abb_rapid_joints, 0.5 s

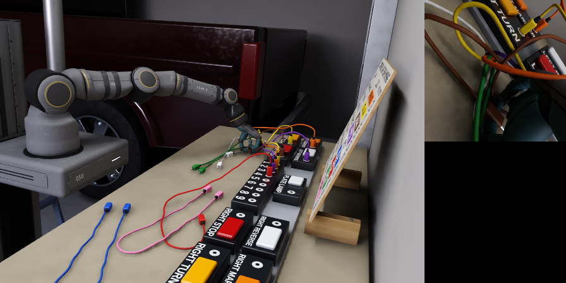R joints -64 83 -34 26 8 49 47, 473 502 1, -4 -4 -100, 97 25 -5, 3, tips 14 27 91, 16 49 92, 5 37 54. Torso joints 565. Base. Camera 780 -757 432, -32 90 -29, 93 35 6
MoveAbsJ [-63.5,83.3,-33.6,26.3,8.4,49.4,46.5], vmax, fine, tool0;
g_MoveTo 3.2;
Set_thumb [14.0,27.2,90.6];
Set_index [16.2,49.3,92.1];
Set_middle [5.1,36.8,54.2];
Set_torso [565.1];
Set_base [0.0,0.0,0.0];

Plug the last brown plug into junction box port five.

MoveAbsJ [-71.2,66.1,-34.8,62.0,6.7,32.8,41.6], vmax, fine, tool0;
g_MoveTo 0.0;
Set_thumb [16.0,40.2,84.6];
Set_index [17.4,38.2,85.8];
Set_middle [5.1,37.3,53.2];
Set_base [0.1,0.2,0.0];
